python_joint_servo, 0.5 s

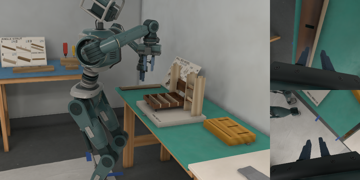R joints 116 66 -90 105 -73 110 -47, 400 -330 388, 0 0 -100, 100 -2 0, 24. L joints 63 110 -98 123 -102 56 48, 214 479 85, 0 0 -100, 54 -84 0, 36. Torso joints 410. Base. Camera 630 -1709 744, -20 93 -32, 97 22 3
right.servo_j([2.022, 1.151, -1.567, 1.836, -1.269, 1.921, -0.813])
right.gripper.move(0.024)
left.servo_j([1.091, 1.919, -1.719, 2.142, -1.772, 0.983, 0.837])
left.gripper.move(0.036)
torso.move(0.410)
base.move(0.000, 0.000, 0.000)

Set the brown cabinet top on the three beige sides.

left.servo_j([1.055, 1.852, -1.778, 2.097, -1.841, 0.901, 0.884])
